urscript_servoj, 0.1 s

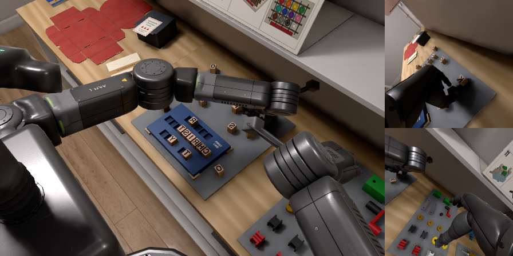R joints 132 58 -111 128 -103 74 -108, 434 -211 1031, 0 0 -100, 100 0 0, 96, tips 15 -12 123, 21 106 124, 4 106 125, -13 107 122, -28 104 102. L joints 82 -1 -88 49 49 -105 124, 600 72 821, 0 0 -100, -25 -97 0, 10, tips 15 -29 124, 15 -65 125, 7 -44 74, -10 -40 66, -21 -39 60. Torso joints 250. Base. Camera 115 -338 1612, 32 52 -79, 77 -63 -11
servoj([2.2952, 1.0206, -1.9381, 2.2359, -1.8030, 1.2860, -1.8934]) # right
rq_move(0) # right
set_thumb([0.015, -0.012, 0.123]) # right
set_index([0.021, 0.106, 0.124]) # right
set_middle([0.004, 0.106, 0.125]) # right
set_ring([-0.013, 0.107, 0.122]) # right
set_little([-0.028, 0.104, 0.102]) # right
servoj([1.4293, -0.0226, -1.5394, 0.8535, 0.8510, -1.8292, 2.1590]) # left
rq_move(228) # left
set_thumb([0.015, -0.029, 0.124]) # left
set_index([0.015, -0.065, 0.125]) # left
set_middle([0.007, -0.044, 0.074]) # left
set_ring([-0.010, -0.040, 0.066]) # left
set_little([-0.021, -0.039, 0.060]) # left
set_torso([0.250])
set_base([0.000, 0.000, 0.0000])

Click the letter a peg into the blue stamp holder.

servoj([1.4241, -0.0287, -1.5402, 0.8415, 0.8483, -1.8238, 2.1604]) # left
rq_move(243) # left
set_thumb([0.015, -0.033, 0.124]) # left
set_index([0.015, -0.060, 0.125]) # left
set_middle([0.007, -0.043, 0.074]) # left
set_little([-0.021, -0.040, 0.059]) # left
